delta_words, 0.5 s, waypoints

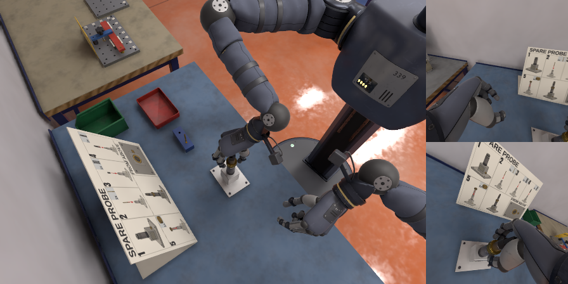R 48 760 342, 1 100 -1, -99 0 -14, 37, tips 15 21 124, 23 73 125, 7 73 125, -10 41 66, -21 39 60. L 169 669 163, -56 79 27, 43 0 90, 15, tips 15 -26 125, 15 -67 125, 6 -44 75, -10 -40 66, -21 -39 60. Base. Camera 1723, -1 88 47, 100 1 0

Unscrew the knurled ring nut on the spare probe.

R down 1 away 1 tipaway 1 cw 62 close 1t500500500r500500499l500500500 L up 1 close 1t500499499i499500500m500500500r499500500l500500500 B500500500
